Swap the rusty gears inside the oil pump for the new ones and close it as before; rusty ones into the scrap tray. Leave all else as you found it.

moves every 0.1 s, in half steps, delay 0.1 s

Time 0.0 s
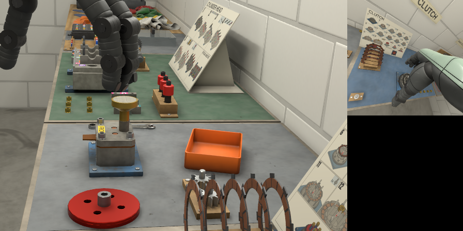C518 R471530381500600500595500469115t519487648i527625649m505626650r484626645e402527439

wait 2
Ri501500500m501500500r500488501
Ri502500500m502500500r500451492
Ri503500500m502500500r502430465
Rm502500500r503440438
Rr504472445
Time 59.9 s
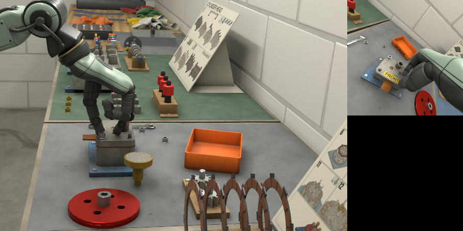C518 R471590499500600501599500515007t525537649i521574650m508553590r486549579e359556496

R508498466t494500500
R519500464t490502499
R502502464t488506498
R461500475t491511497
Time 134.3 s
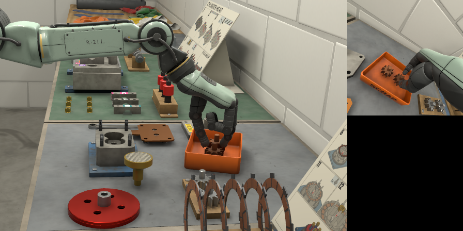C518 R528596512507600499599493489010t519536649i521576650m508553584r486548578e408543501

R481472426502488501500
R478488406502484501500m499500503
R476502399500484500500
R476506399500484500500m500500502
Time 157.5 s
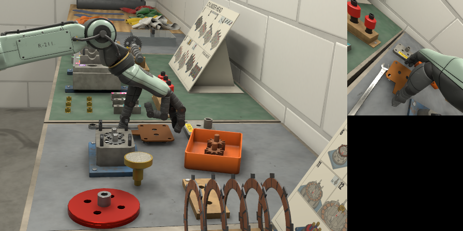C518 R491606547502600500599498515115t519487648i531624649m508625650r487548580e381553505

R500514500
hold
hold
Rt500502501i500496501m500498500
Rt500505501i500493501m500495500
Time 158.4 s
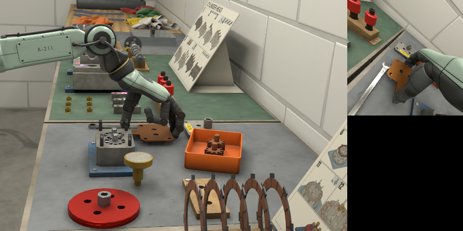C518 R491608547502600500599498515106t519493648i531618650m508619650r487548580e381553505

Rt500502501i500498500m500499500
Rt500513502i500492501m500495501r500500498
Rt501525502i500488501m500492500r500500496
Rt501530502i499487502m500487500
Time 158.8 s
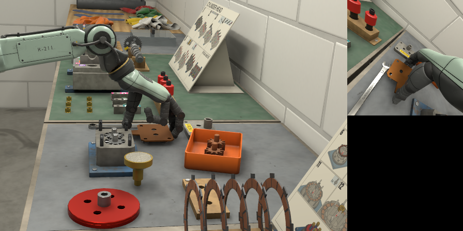C518 R491608547502600500599498515104t519495649i531617650m508618650r487548578e381553505

Ri499486502r500500496
Rm500486500r500500497
R500496500r500500497
R500488500r500501497
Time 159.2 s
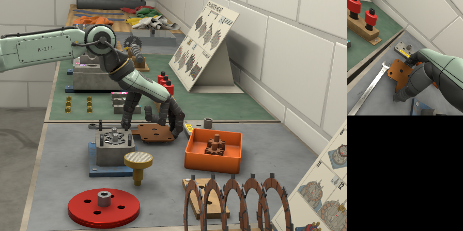C518 R491608547502600500599498515103t520496649i531617650m508618650r487548574e381553505

R500474500
R500450500r500501497
R500428500
R498412496r500501497
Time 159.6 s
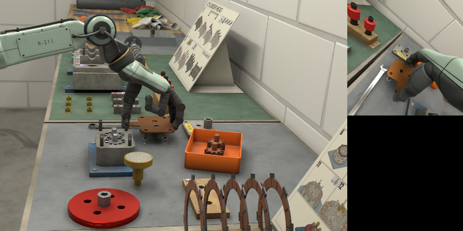C518 R491596547503600501599497515103t520496649i531617650m508618650r486550570e382553505

R492410487
R479434459
R463462432i499485502r500502499
R454484418
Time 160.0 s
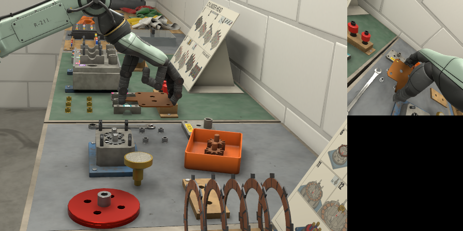C518 R485584537503600501599497515102t520496649i531617650m509618650r486551568e378554503

R452494411
R452498411
R454498415
R454506418
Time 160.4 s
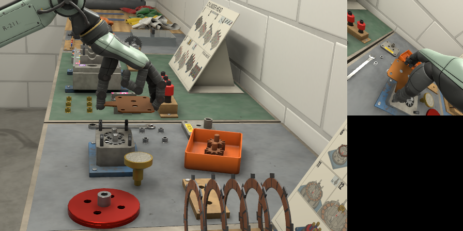C518 R476583520503600501599497515102t519496649i531617650m509618650r486552568e365556497

R458514423
R471526448
R488534476
R498524493
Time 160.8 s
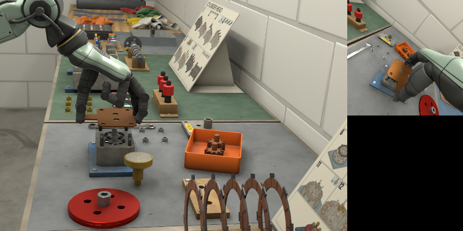C518 R470588509503600501599497515102t519496649i531617650m509618650r486552568e356556496

R500508500
hold
hold
hold
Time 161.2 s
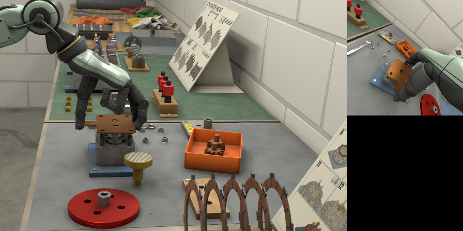C518 R470590509502600500599498515102t519496649i531617650m509618650r486552568e356556496

hold
hold
hold
hold
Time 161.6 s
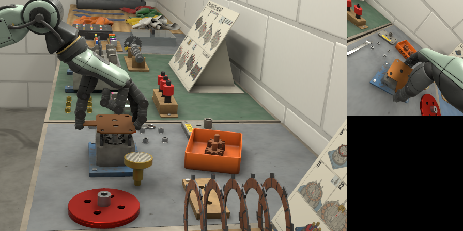C518 R470590509502600500599498515102t519496649i531617650m509618650r486552568e356556496

R498498499
R500498497501500498500
hold
hold
hold
Rt501525501
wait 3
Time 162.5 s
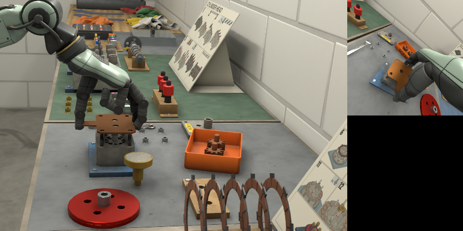C518 R470590508503600501599497515102t520496649i531617650m509617650r486552568e356556496

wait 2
R498508499500500497500
R498518499
R497524500
R500524500
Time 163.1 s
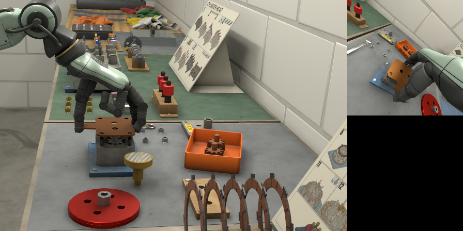C518 R469592508504600501599496515102t520496649i531617650m509617650r486552568e354556496

R500524500
R500522500
R500512500
hold
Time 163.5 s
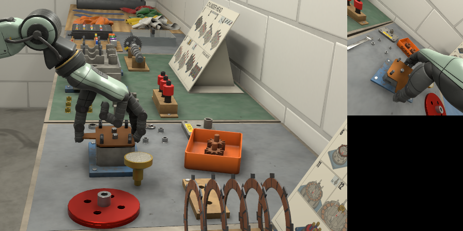C518 R470598508504600501599496515102t520496649i531617650m509617650r486552568e353556496

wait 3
R497502500t500513501i500493501m500493500
Rt500499500i500499500m500499500
Ri500501500m500501500
hold
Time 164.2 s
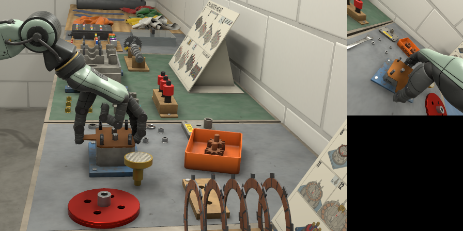C518 R470598508504600501599496515105t519494648i531618650m509618650r486552568e353556496

Rt500500501i500501500m500501500
R500500500t500499500m500501500
Rt500497500i500502501m500504501
Rt500497499i500502500m500504500
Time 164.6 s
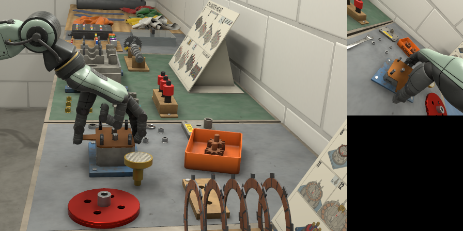C518 R469598508504600501599496515110t519492649i531621650m509621650r486552568e353556496

Ri500502500m500502500r500500501
Rr500498505
R500486500t500499500m500499500r500499506
R500464500r500499506
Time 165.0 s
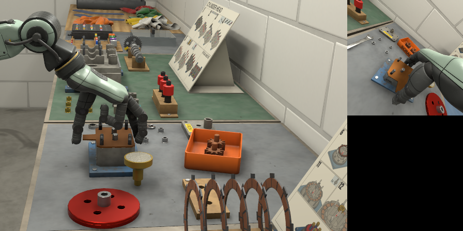C518 R469597508504600501599496515114t519490648i531623650m509623650r487551572e353556496

R510446507r500499506
R525440524r500498505
R546450545r500498504
R565476564499500502500
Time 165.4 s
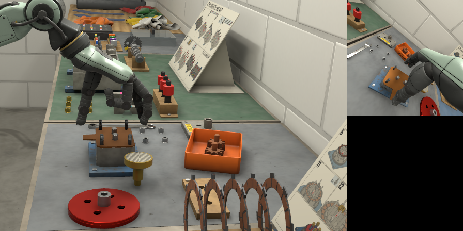C518 R475585513504600501599496515114t519490648i531623650m509623650r487549578e362556496

R576496572
R578502576500500503500r500500501
R576502575
R576504575
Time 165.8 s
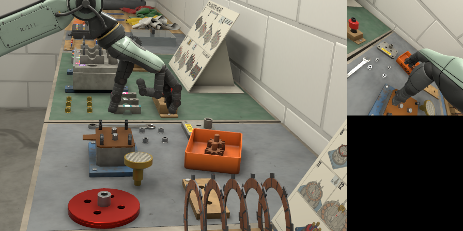C518 R491585530502600500599498515114t519490648i531623650m509623650r487548580e381553501

R574510574500500500500
R574514574
R576516575
R576520572502500501500
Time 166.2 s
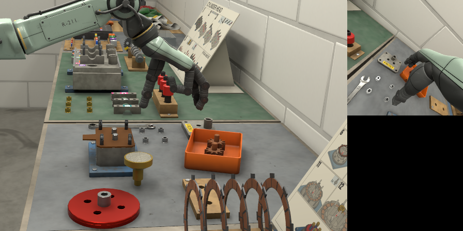C518 R510588548500600499599500514114t519490648i531623650m509623650r487548580e398547510

R569524567
R563530560
R551538549
R530546530
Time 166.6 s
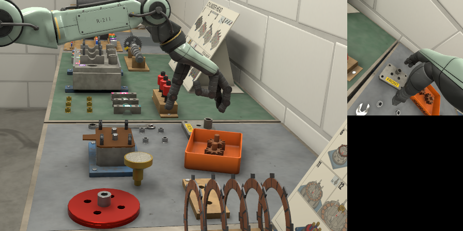C518 R522594559499600500599501514114t519490648i531623650m509623650r487548580e413538518

R512548511
R503530500
R500510497
hold
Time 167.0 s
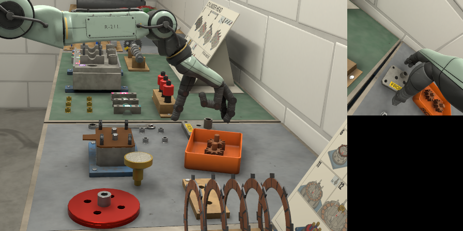C518 R524601561500600500599500514114t519490648i531623650m509623650r487548580e415536519

hold
hold
hold
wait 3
R500518497t500503500i500498500m500499500
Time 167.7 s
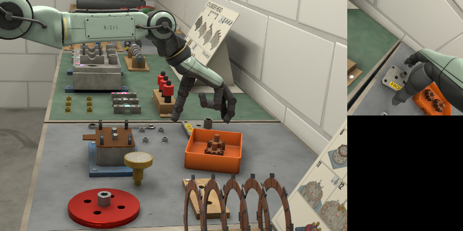C518 R524601561500600500599500514114t519490648i531623650m509623650r487548580e415536519

R500534497t500506500i500495500m500496500
R500534497t500506500i500495500
R501524498t500505500i500495500m500496500
R498512499t500502500m500496500
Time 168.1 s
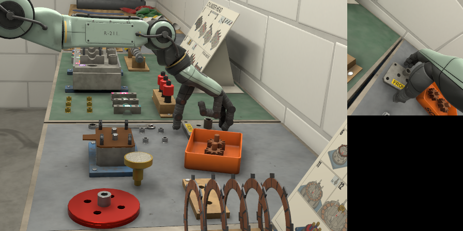C518 R523608560500600500599500514101t519497649i531616650m509618650r487548580e416536519

Rt500504501m500498500
Rt500501500m500497500
R500500500t500499500
Rt500500499i500499500m500499500
Rt500504500i500496500m500496500
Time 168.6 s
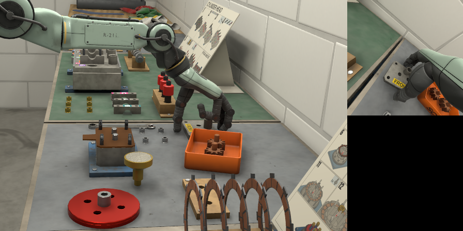C518 R523608560500600500599500514097t520499648i531614650m508615650r487548580e415536519

Rt500505500i500496500m500495500
Rt500506500i500496500
Rt500505500i500496500m500495500
Rt500505500i500496500m500495500
Rt500505500i500496500m500495500
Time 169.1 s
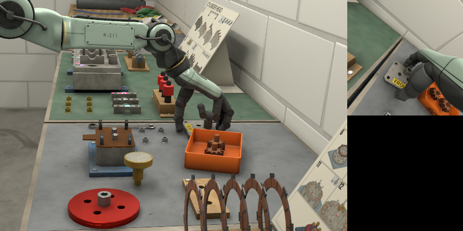C518 R523608560500600500599500514084t520505649i531609650m508609650r487548580e415536519

Rt500505500i500495500m500495500
Rt500505500i500495500m500495500
Rt500499500i500501500m500500499
Rt500510500i500496500m500496499r500500498
Rt501522499i499491500m500490499r500500496
R500498500t502530497i499486500m499486499
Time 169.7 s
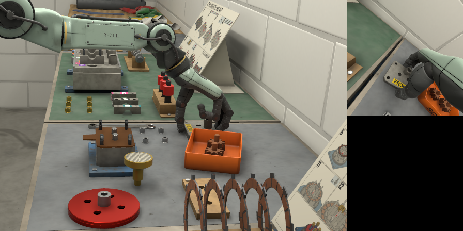C518 R523608560500600500599500514076t520509649i531605650m508605649r487548579e415536519

R500486500m499486498r500500496
R500468500t501529496i499485499m499484497r500500497
R500440497r500500497
R492420491m500485498r500501497
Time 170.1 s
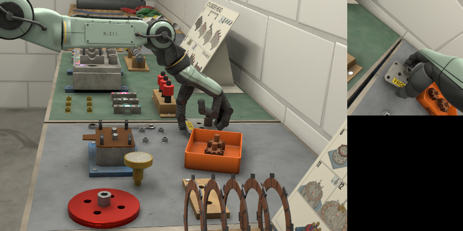C518 R523604560500600500599500514074t520511649i530604650m508604650r487549574e414537519

R473430472r500501497
R453450452
R440466437r500501497
R431472428
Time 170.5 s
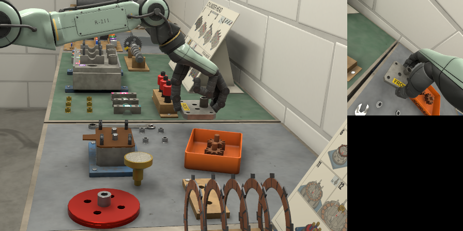C518 R516590553501600500599499514074t520511649i530604650m508604650r487550571e404544513

R425478423
R425480423r500501498
R426480422
R426480422
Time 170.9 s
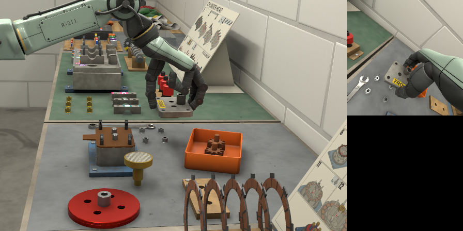C518 R500586537501600501599499514074t519511649i530604650m508604650r486551568e388551504

R425482423
R425484423
R424486422
R425490423
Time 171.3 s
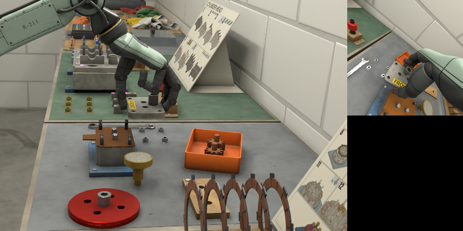C518 R484582520501600501599499514074t519511649i530604650m508604650r486551567e372555498

R443508439
R467530465
R486532485
hold
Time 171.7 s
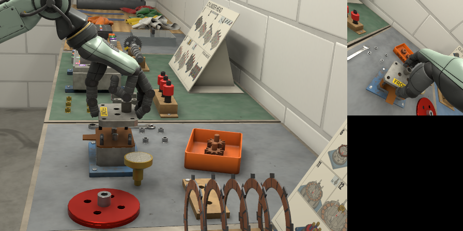C518 R473585509501600501599499514074t519511649i530604650m508604650r486551567e362556496

R500502500
R498498499
hold
hold
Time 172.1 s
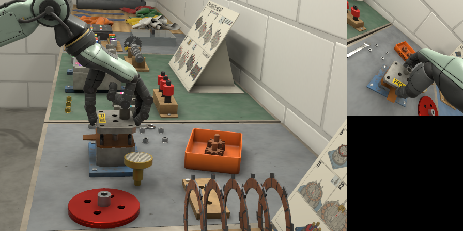C518 R473587509500600500599500514074t519511649i530604650m508604650r486551567e362556496

hold
hold
hold
R498506499
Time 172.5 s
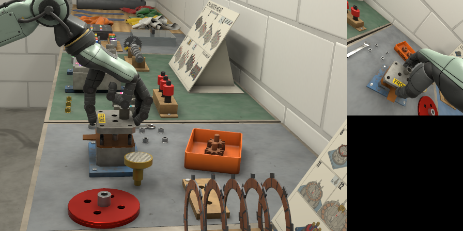C518 R473587509500600500599500514074t519511649i530604650m508604650r486551567e362556496

R498514499498500499500
R498520499
R500520500
R500520500
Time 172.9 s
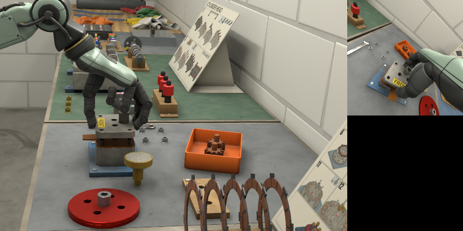C518 R473591509501600499599499514074t519511649i530604650m508604650r486551567e360556496

R500518500
R500510500
hold
hold
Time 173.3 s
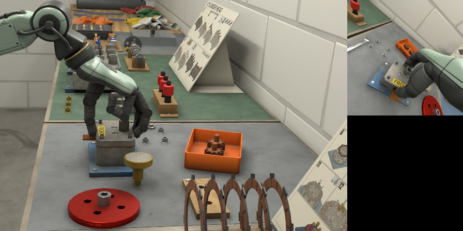C518 R473594509501600499599499514074t519511649i530604650m508604650r486551567e360556496

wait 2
R497500500t501515499i500493500m500492499
Rt500499500i500499500m500499500
Ri500501500m500501500
R500500500
Rt501500500i500501500m500501500
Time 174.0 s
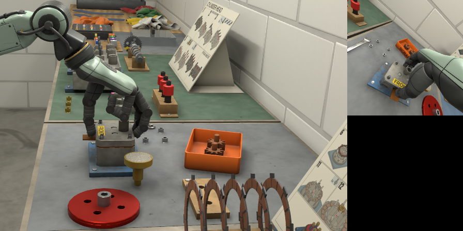C518 R473594509501600499599499514079t519508649i531606650m508606650r486551567e359556496

Rt500499500i500501500m500501500
Rt500495500i500505500m500505500r500500501
Rt500490500i500508500m500508500r500498506
Rt500489500i500510500m500510500
Rt500492500i500507500m500508500r500499506
Ri500503500m500503500r500499507
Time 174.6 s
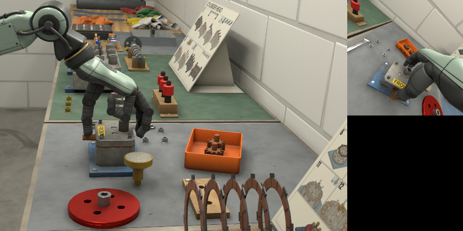C518 R473594509501600499599499514099t519498649i531615650m508615650r487549573e359556496

hold
R500488500r500499504
R500466500
R503446512r500500501
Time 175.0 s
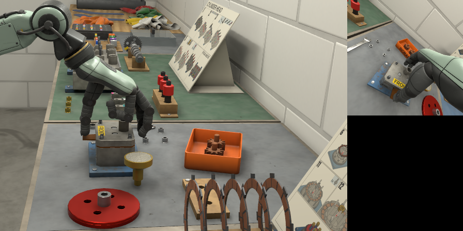C518 R473592509501600499599499514103t519496649i531617650m508617650r487548579e360556496

R511440536
R516454552
R515478556
R511496541
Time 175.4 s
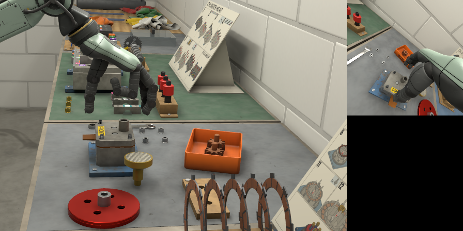C518 R475581517501600499599499514103t519496649i531617650m508617650r487548580e367556497

R506500519
hold
hold
hold
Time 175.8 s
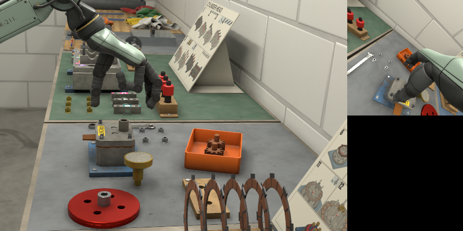C518 R476581521501600499599499514103t519496649i531617650m508617650r487548580e368555498

Ri499500500m500499500
Rt500498500i497502500m499483498
Rt500495500i493505500m498452480
Rt500493499i492507499m499444457
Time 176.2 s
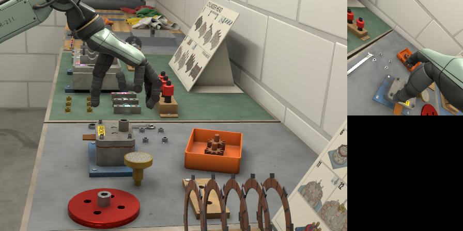C518 R476581521501600499599499514099t519494649i529619650m508606649r487548580e368555498

Rt500494499i492505499m501457445
hold
hold
Rm500499495
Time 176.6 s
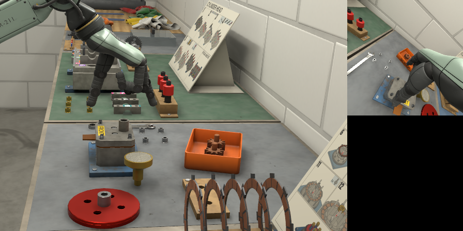C518 R476581521501600499599499514082t519487648i520624649m508552591r487548580e368555498

hold
hold
R508500526t500507501i500497501
R516502555t500511501i500493501
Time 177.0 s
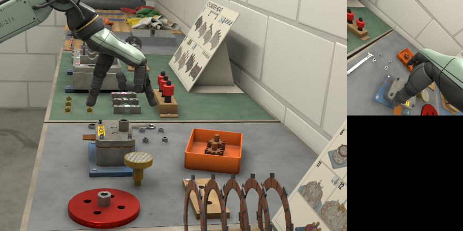C518 R477581525501600500599499514077t519491648i520622649m508552590r487548580e369555498

R522510580t500513501i500490501
R526518595t500511500i500490500
R528526599502498501500t500511500i500491500
R526532595502498501500t500511500i500490500
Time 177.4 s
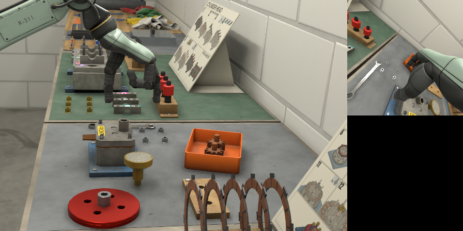C518 R482585542500600499599500515058t519504649i520610650m508552590r487548580e377554503

R521544578t500511500i500490500
R517550558t500511500i500489500
R509540532t500510500i500489500
R503524510t500510500i500489500
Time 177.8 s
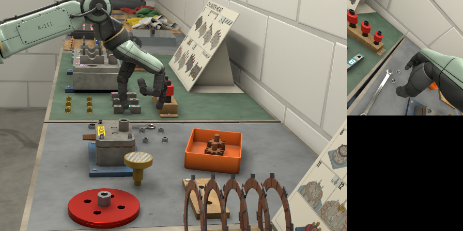C518 R486594556499600499599501515038t519518649i520596650m508552590r487548580e382552508

R501514498t500509500i500489500
R500508497t500509500i500489500
R498508499t500509500i500489500
R500508500t500510500i500494500
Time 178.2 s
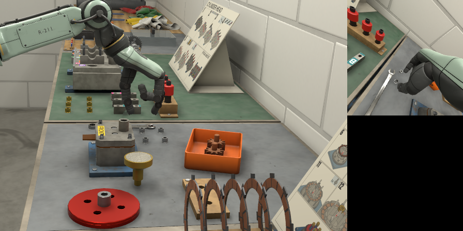C518 R486597556500600500599500515020t519529649i520583650m508552590r487548580e382553508

R500506500t500503500i500494500
R501506498t500504500i500496500
R501508498t500505498i501492498m500500499r500500499
R500506500t500501500i500499500m500501500r500500501
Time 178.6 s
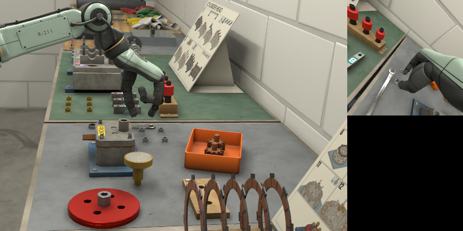C518 R486598555500600500599500515010t519535649i521576650m508552590r487548579e381553508

R500506500t500501500r500500501
R500506500t500499501
R500506500
R500508500r500500499
